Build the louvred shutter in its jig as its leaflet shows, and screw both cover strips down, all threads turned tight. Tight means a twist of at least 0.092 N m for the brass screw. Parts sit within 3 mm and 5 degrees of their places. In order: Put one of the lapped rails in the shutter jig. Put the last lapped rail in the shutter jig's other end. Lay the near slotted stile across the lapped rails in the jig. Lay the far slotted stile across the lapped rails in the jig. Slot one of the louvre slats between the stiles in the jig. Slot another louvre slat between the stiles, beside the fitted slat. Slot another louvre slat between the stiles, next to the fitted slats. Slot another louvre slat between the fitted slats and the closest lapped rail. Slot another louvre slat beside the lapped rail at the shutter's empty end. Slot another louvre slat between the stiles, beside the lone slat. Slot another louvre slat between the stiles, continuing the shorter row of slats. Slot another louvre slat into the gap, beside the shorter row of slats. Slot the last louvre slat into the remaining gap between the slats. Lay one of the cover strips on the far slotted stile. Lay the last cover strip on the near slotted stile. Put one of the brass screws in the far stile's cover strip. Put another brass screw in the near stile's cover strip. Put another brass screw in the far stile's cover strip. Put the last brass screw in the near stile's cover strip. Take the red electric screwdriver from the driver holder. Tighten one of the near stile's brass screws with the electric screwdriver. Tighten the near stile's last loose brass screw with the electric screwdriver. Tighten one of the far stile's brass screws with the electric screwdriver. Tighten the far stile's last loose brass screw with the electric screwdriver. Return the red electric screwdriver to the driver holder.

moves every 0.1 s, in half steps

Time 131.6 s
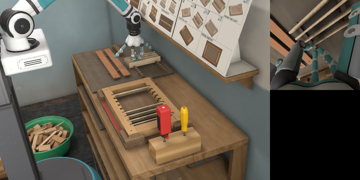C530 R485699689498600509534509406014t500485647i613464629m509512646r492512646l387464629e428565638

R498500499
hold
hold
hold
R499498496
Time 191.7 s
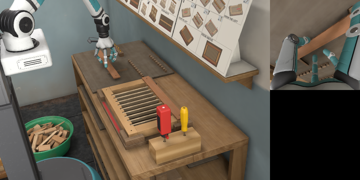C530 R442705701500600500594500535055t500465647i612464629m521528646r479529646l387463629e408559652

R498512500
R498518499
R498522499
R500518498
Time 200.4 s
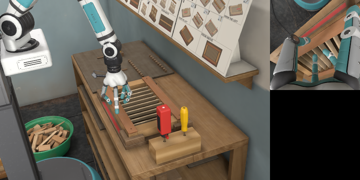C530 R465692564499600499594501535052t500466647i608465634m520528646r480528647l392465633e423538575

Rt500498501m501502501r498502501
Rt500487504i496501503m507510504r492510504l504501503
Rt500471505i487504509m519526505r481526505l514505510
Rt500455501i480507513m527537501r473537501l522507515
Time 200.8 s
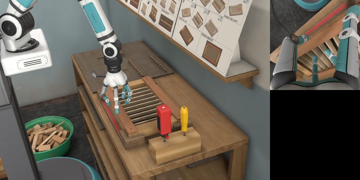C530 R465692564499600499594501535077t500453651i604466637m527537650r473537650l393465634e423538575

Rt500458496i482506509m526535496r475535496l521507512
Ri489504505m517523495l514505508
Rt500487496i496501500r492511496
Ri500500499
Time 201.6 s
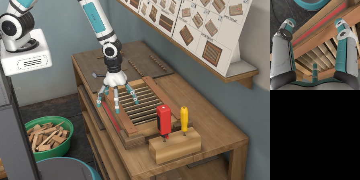C530 R465692565499600499594501534158t500414647i584473647m552572647r448571647l416473647e423538575

R497496564t500511500i491503500m494492500r506492500l509503500
R496494595t500507500i490503500m494492500r506492500l510503500
R495494618t500505500i490504500m495492499r506491500l510504500
R495494627t500504500i490503500m495492499r506491500l510504500
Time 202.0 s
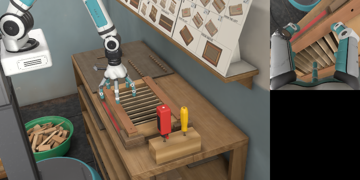C530 R465692583499600499594501534134t500426647i572476647m544561647r456561647l428476647e423536586

R493494627t500504500i490503500m495492500r506491500l510504500
R493494627t500505500i490503500m494492500r506491500l510503500
R495494627t500506500i490503500m493491500r507491500l511503500
R496496626t500507500i490504500m493491500r507491500l511503500
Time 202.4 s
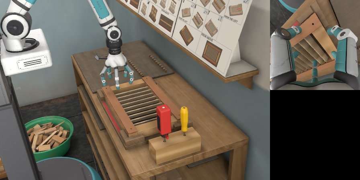C530 R464691611499600498594502534114t500432647i561480647m538552647r463550647l440481647e421536602

R496496626t500508500i489504500m494491500r507491500l511503500
R495494627t500508500i489504500m494491500r507491500l511504500
R495494628504500499500t500508500i489503500m493491500r507491500l511504500
R495494627t500508500i489503500m493490500r507490500l511504500
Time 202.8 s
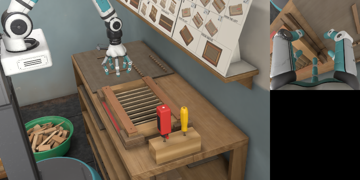C530 R463690638499600499594501534090t500442647i548484647m530541647r471540647l453485647e419538616

R496494626t500509500i489504500m493490500r507490500l511504500
R496494626t500510500i488504500m493490500r507490500l512504500
R496494626t500511500i488504500m493490500r507490500l512504500
R496494624t500511500i488504500m493490500r507490500l512504500
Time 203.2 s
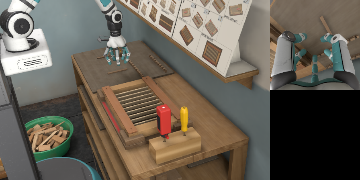C530 R462689665500600499594501534064t500453647i535489647m522530647r479529647l466489647e416543629

R496494624t500511500i488504500m493490500r507490500l512504500
R496494624t500511499i488504499m493490499r507490499l512503499
R496494626t500512499i494502499m493491499r504495499l506502499
R495494627t500512499i494502499m496495499r504495499l506502499
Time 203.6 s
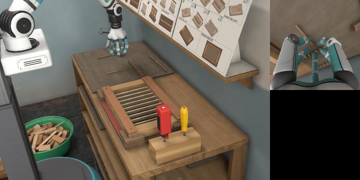C530 R461688693499600499594501535037t500467646i522493647m514519647r487518647l478493647e414552641

R494492625t500511500i496501500m497496500
R496492624t500508501i498500500m499500500r500499500l501500500
R497500620t500504498i490503496m494491496r506492496l510503496
R496510614501500498500t500500501i499500500m500499500r500499500l501500500
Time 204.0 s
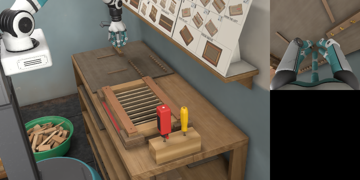C530 R461688720499600499594501534024t500478646i518494646m511515646r489515646l482494646e412565653

R496526589t500502501m500500501
R496544561t500505498i495502497m497496497r503496497l505502497
R499544531t500501500i501500501m501502501r499502501l498499501
R500530510t500501500
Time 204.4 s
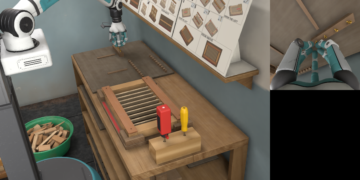C530 R460696734500600499594500534016t500481645i514495644m509512644r491512644l486495644e412582660

R500514500
hold
R500498498502500500500
hold
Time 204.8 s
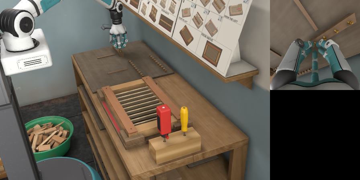C530 R460698735500600500594500534022t500481647i517494647m511515647r489515646l482494646e412583661

hold
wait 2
R499496496
R499496494
hold
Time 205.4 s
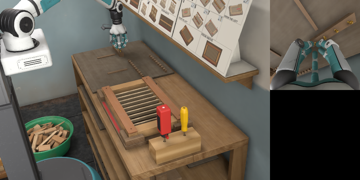C530 R460698734500600500594500534022t500481647i517494647m511515647r489515646l482494646e412583661

R499496496
hold
hold
R498506499
R498514500
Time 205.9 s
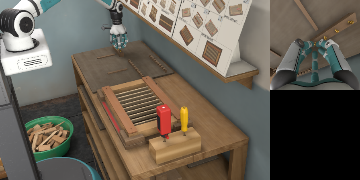C530 R460699734500600500594500534022t500481647i517494647m511515647r489515646l482494646e412583661

R498522500
R500526500
R500520498
R499512496
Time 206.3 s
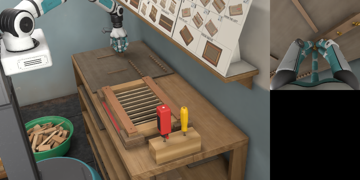C530 R460704735500600500594500534022t500481647i517494647m511515647r489515646l482494646e412588662

hold
hold
hold
Rt500504500i497501500m498497500r502498500l503501500
Rt500505500i495502500m497496500r503496500l504502500
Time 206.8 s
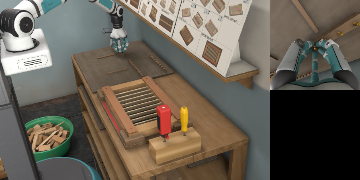C530 R460704735500600500594500534021t500481647i517494647m511515647r489515646l482494646e412588661

Rt500505500l504502500
Rt500505500i495502500m497496500r503496500l505502500
Rt500505500i495502500m497496500r503496500l505501500
Rt500505500i495502500m497496500r503496500l505501500
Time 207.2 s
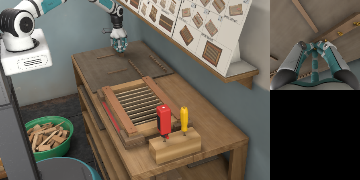C530 R460704735500600500594500534010t500488647i512496647m508511647r492511647l487496647e412588661

Rt500505500i494502500m496495500r503495500l505502500
Rt500503499i492502501m496494500r501498499l506502499
Rt500503498i495501497m497496497r503496497l504502497
Rt500507495i489503491m493491492r507491493l510503493
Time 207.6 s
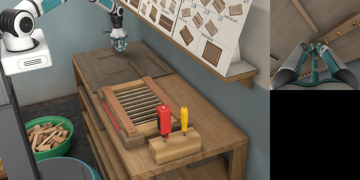C530 R460704735500600500594500534006t500490647i509497650m506508649r493510648l489497648e412588661

Rt500511493i484505486m490487488r510486489l515505489
Rt500509495i488504491m493490492r508489492l512504492
R500492498t500506497i490503494m495494495r505493495l508503495
R500482498
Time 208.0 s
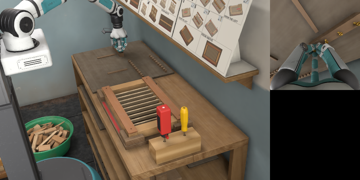C530 R460704735500600500594500534000t500492646i507498646m504506645r495506645l492497645e412588661

R499462496t500506496m495493495l509504495
R499434494t500507496r506493495
R506422472i490503493r506492494l509504494
R520428436i489504493m494492494r507491494l510504494
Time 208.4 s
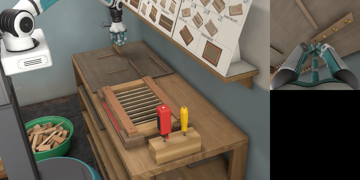C530 R461692733501600500594499535000t500493645i507498646m504506645r495507645l492498646e412578659

R533450404t500508495i488504492m494491493r507491493l511504493
R541472386r507490493
R543490377t500509494i487504491m493490492r507489492l512504492
R543494375r508489492
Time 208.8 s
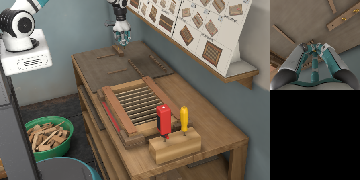C530 R469686710500600501594500534000t500493645i507498646m504506645r495507645l492498645e416562648

R543494377
R543492377
R543494375
R543494375
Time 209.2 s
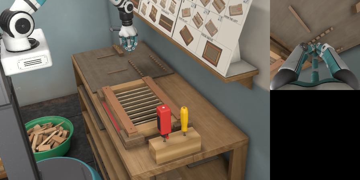C530 R479685684500600501594500535000t500493645i506498646m504506645r496507645l492497645e421553635

R543494377
R543494377
R543494377
R543492377
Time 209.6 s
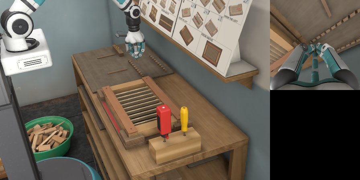C530 R488684658500600501594500534000t500493645i506498646m504506645r496507645l492497645e426549623

R543494377
R543494375t500510494i488505492m494490493r508489491
R545494377
R545494377
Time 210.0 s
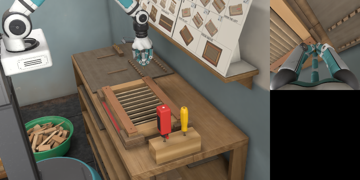C530 R498683632500600501594500535000t500493645i507498646m505506645r496507645l493497645e430547610

R543494377
R543494377
R543494377
R543494377
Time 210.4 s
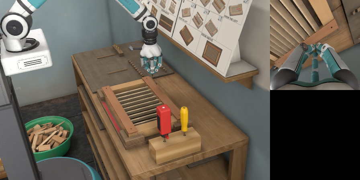C530 R508682606500600501594500535000t500493645i507498646m505506645r496507645l493497645e434549597

R543494377
R543494377
R543496377
R543496377
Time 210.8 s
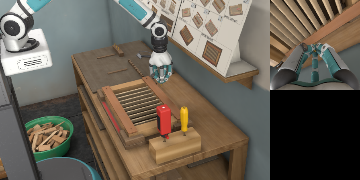C530 R517681580500600501594500535000t500493645i507498646m505506645r496507645l493497645e438554584

R543494377
R544494379
R543498383t501510494m495491494l512505492
R540508388
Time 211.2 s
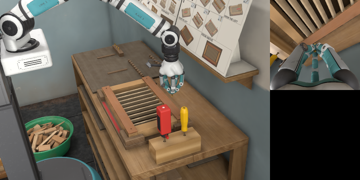C530 R527681554500600501594500534000t500493645i507498646m505506645r496507645l493498645e442564572

R531524411
R518544445
R507548476
R501534494t501510493r507488491l512504492
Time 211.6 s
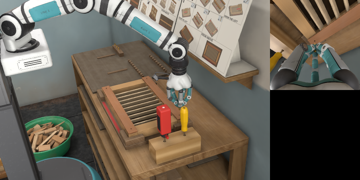C530 R532689541500600501594500535000t500493645i507498646m505506645r496507645l493498645e446577565

R498516500
hold
Rt501510494
R499498502t501510494
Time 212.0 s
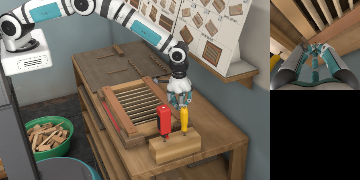C530 R532691541500600500594500534000t500493645i507498646m505506645r496507645l493498645e446578565

Rt501510494i488505492
R498500500t501511493
R496504501501500498500t501511493
R496508499501500496500t501511493
